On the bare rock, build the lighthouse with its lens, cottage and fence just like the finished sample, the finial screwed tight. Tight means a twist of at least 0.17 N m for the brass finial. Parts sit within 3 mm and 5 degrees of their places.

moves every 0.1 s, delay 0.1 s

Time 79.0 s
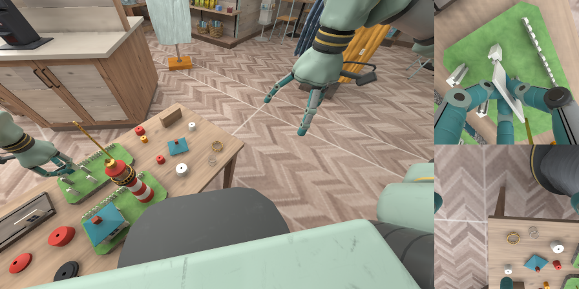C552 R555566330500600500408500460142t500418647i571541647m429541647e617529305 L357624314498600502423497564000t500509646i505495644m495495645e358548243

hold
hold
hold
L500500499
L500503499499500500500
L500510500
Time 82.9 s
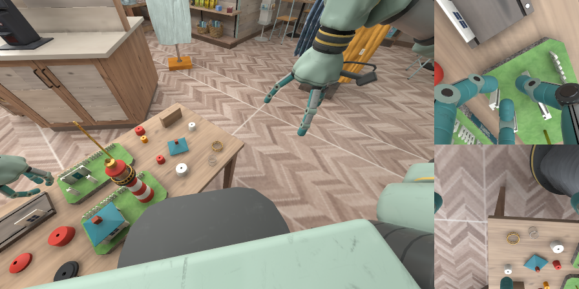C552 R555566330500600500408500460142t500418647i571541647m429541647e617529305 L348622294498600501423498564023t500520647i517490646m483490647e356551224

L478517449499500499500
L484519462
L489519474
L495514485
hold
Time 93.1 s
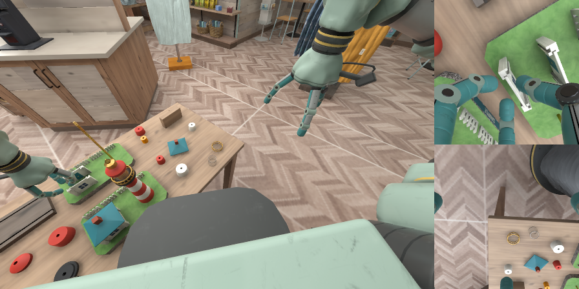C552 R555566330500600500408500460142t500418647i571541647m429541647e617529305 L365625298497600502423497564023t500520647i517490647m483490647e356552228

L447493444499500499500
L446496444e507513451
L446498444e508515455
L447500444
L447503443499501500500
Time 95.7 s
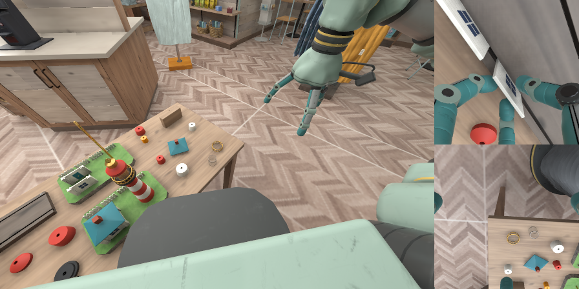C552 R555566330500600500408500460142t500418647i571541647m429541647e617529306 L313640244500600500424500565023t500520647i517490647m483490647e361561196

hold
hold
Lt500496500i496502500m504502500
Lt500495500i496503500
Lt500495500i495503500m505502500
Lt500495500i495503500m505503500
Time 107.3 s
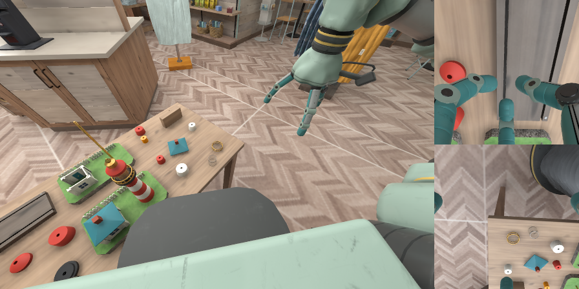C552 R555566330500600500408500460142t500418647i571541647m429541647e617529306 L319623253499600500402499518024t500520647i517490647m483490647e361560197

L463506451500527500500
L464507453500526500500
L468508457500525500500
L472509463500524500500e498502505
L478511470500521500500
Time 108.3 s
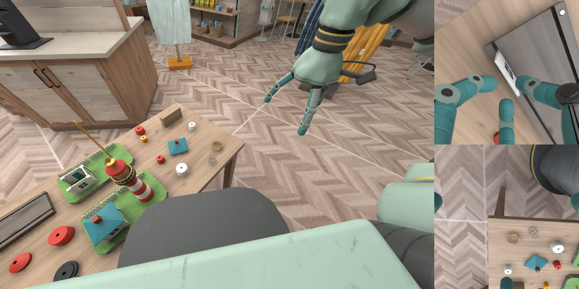C552 R555565330500600500408500460142t500418647i571541647m429541647e617529306 L300630229500600500423500564024t500520647i517490647m483490647e361559195

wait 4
L502499499
hold
L502498499
L502498499
hold
hold
hold
L501503500
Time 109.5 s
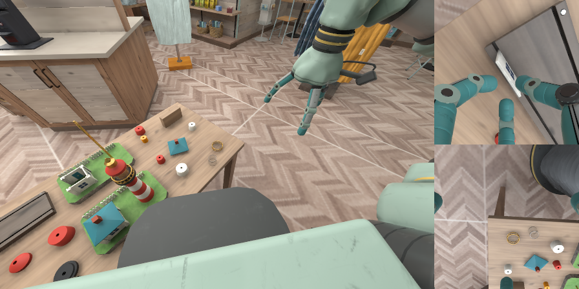C552 R555565330500600500408500460142t500418647i571541647m429541647e617529306 L300630229500600500424500564024t500520647i517490647m483490647e361559195

L501508500
L500516500
L500521499
L501522499
L501520499
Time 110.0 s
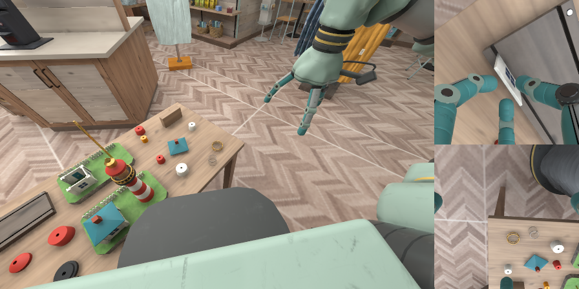C552 R555565330500600500408500460142t500418647i571541647m429541647e617529306 L300635229500600500424500564024t500520647i517490647m483490647e361560197

L501513499
hold
hold
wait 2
Lt500496500i496503500m503502500
Lt500495500m504503500
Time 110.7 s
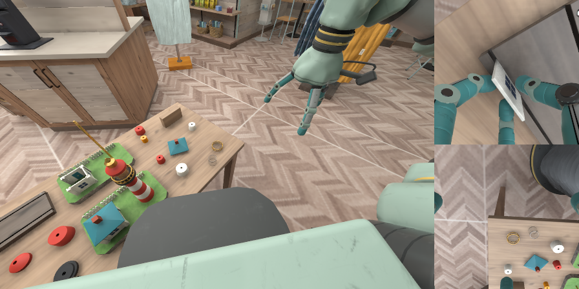C552 R555565330500600500408500460142t500418647i571541647m429541647e617529306 L300640229500600500424500564024t500520647i517490647m483490647e360561198

Lt500495500i495503500
Lt500495500i495503500m504503500
Lt500495500i495503500m504502500
Lt500495500i495503500m505502500
Lt500497500i495503500m505502500
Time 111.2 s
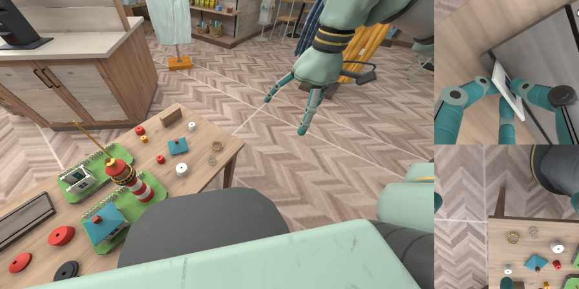C552 R555565330500600500408500460142t500418647i571541647m429541647e617529306 L300640229500600500424500564010t500513647i511494647m488493647e360561198

Lt500501500i499501500m505503500
Li500501499m505504500
Lt500497499i497503498m502502499
Lt500488495i487508493m510507493
Lt500481490i478513485m518511485
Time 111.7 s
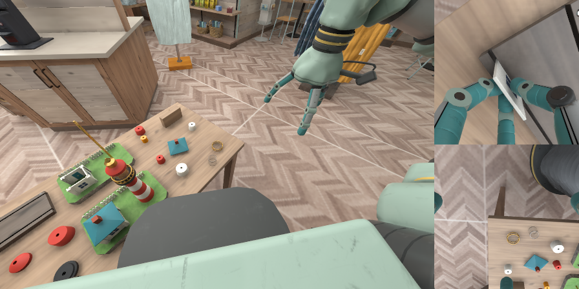C552 R555565330500600500408500460142t500418647i571541647m429541647e617529306 L300640229500600500424500564005t500513647i509495647m493495648e360561198

L501497500t500477486i474516479m524515479
L501491500
L502485500
L505479504500502500500
L510475509500504500500
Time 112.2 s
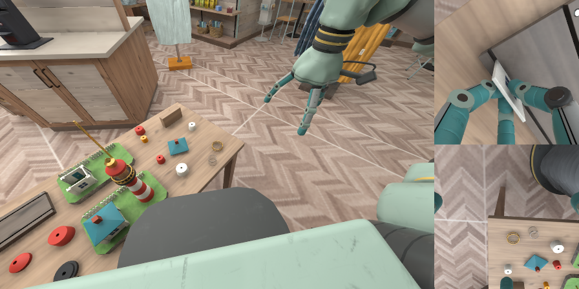C552 R555565330500600500408500460142t500418647i571541647m429541647e617529306 L300639229500600500424500564000t500510646i505496646m495496646e361561198

L516474518500509500500
L522475526500514501500e502497492
L528477534500519500500e501498496
L532479538500523500500
L534480541500526500500
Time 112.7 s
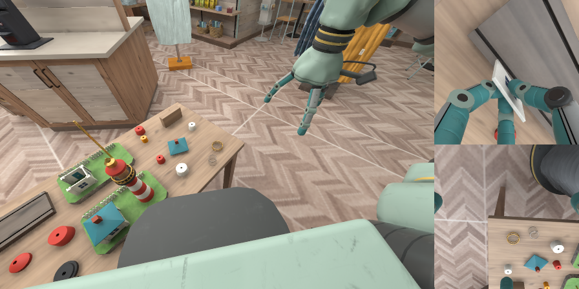C552 R555565330500600500408500460142t500418647i571541647m429541647e617529306 L306630236500600500432500573000t500510646i505496646m495496646e362559194

L535482543500527500500
L536483544500527500500
L536485544500527500500
L537486544500527500500
L537487544500527500500
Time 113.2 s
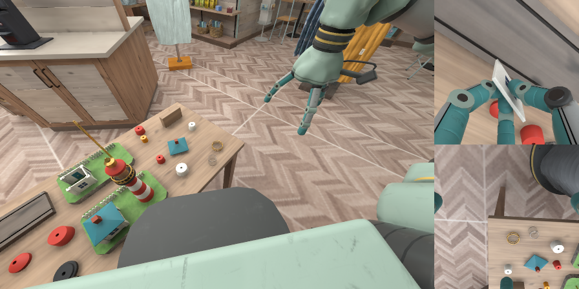C552 R555565330500600500408500460142t500418647i571541647m429541647e617529306 L318624252500600500461500592000t500510646i505496646m495496646e361557196

L537487543500526500500
L536488544500526499500
L536489544500526499500
L537490544500527499500
L537491544501527500500
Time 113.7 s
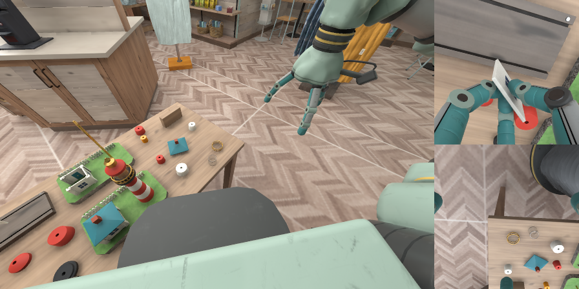C552 R555565330500600500408500460142t500418647i571541647m429541647e617529306 L330620267500600500491500600000t500510646i505496646m495496646e358555204

L537491544501527500500
L537492544501527500500
L537494544500527499500e497492541
L535496542500527499500e498491541
Re500498500 L532498539500526500500e499490540
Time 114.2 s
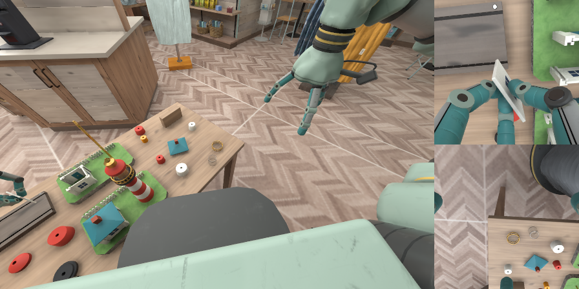C552 R555565330500600500408500460142t500418647i571541647m429541647e617529306 L345617286500600500530500595000t500510646i505496646m495496646e356553217

L528501534501525500500
L524503529501523500500
L518505521501518500500
L513507514500513500500
L508506508500508500500
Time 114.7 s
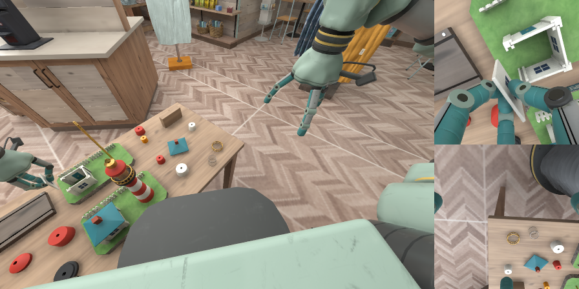C552 R555566330500600500408500460142t500418647i571541647m429541647e617529305 L355618300500600500559500581000t500510646i505496646m495496646e356551229

hold
hold
hold
hold
L500502499502500499500
L499505499504500499500
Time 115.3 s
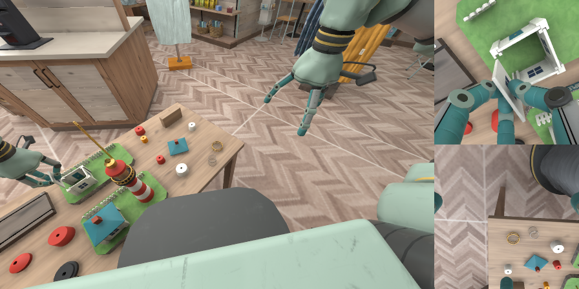C552 R555566330500600500408500460142t500418647i571541647m429541647e617529305 L357620302500600500564500577000t500510646i505496646m495496646e356551232

L499507499
L500506499
L500504499
L501503499
L501503499
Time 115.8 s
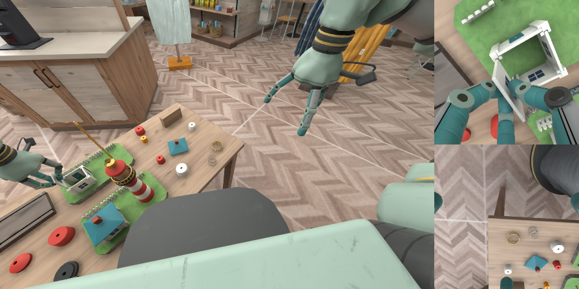C552 R555566330500600500408500460142t500418647i571541647m429541647e617529305 L357623302501600503564497576000t500510646i505496646m495496646e356552230

L501504499
hold
hold
hold
hold
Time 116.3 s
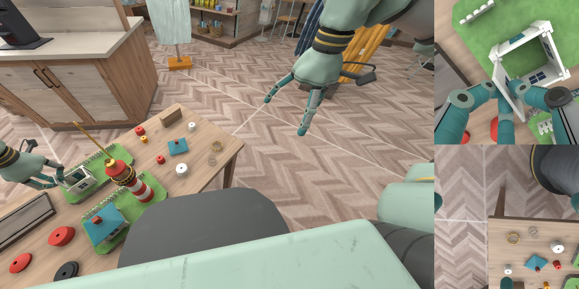C552 R555566330500600500408500460142t500418647i571541647m429541647e617529305 L357624302501600503564496576000t500510646i505496646m495496646e356552230

L501500499
L501503499500500499500
L501510499
L501516499
L500521499
L500524499
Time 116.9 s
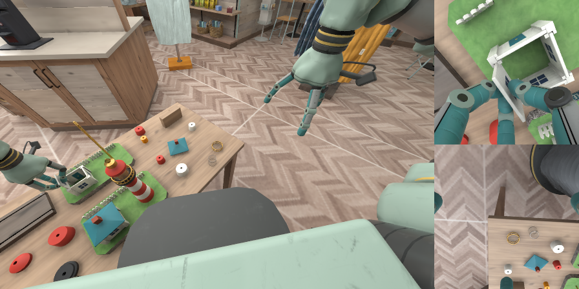C552 R555566330500600500408500460142t500418647i571541647m429541647e617529305 L357627302502600503564496576000t500510646i505496646m495496646e356553231

L501522500
L501518499
L501512499
hold
hold
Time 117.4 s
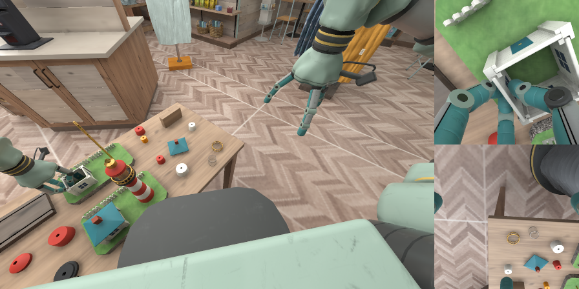C552 R555566330500600500408500460142t500418647i571541647m429541647e617529305 L357635302502600503564496576000t500510646i505496646m495496646e357555232

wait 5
L500500500
hold
hold
hold
Lt500483491i481512486m518511486
Lt500494497i493504496m507504496
Lt500501500i501500500m499500500
Lt500502500i502499500m498499500
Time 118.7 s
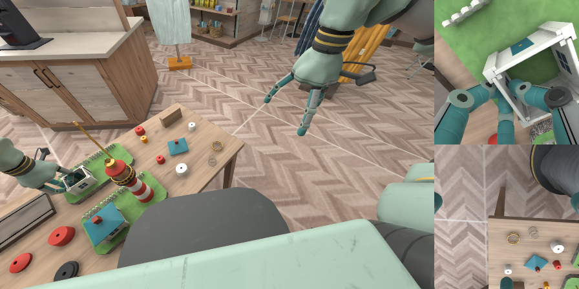C552 R555566330500600500408500460142t500418647i571541647m429541647e617529305 L356636302502600503564496576001t500511647i505495646m494495646e356555233

Lt500503500i503499500m498499500
L501499499t500504499i503499499m497498499
Lt500507499i508496500m493497500
Lt500505500
Lt500502500
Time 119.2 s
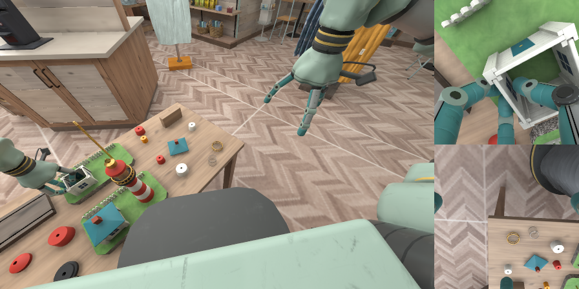C552 R555566330500600500408500460142t500418647i571541647m429541647e617529305 L357637302502600503564496576014t500518646i511493646m489493646e357555233

Li503499501m497499501
L500497499t500499500
L500491499
L501483499
L501471498
